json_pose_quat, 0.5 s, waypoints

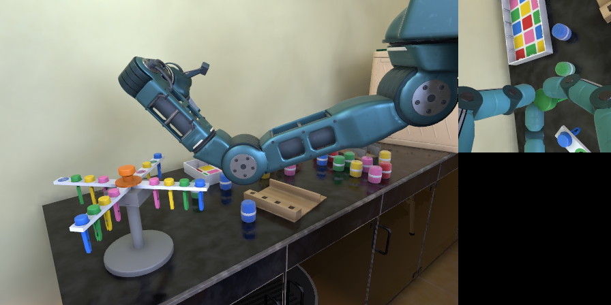R 585 156 328, 37 -62 -69, -36 59 -73, 13, tips 0 -9 147, 16 9 151, -16 9 151. Base. Camera -79 630 475, 69 -65 -32, -69 -72 -4
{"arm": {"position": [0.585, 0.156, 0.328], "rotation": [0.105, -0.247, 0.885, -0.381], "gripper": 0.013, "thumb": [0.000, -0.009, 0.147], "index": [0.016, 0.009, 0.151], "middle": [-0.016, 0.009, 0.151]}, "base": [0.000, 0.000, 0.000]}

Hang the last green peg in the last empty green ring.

{"arm": {"position": [0.623, 0.286, 0.316], "rotation": [0.140, -0.331, 0.858, -0.367], "gripper": 0.000, "index": [0.001, 0.001, 0.143], "middle": [-0.001, 0.001, 0.143]}}
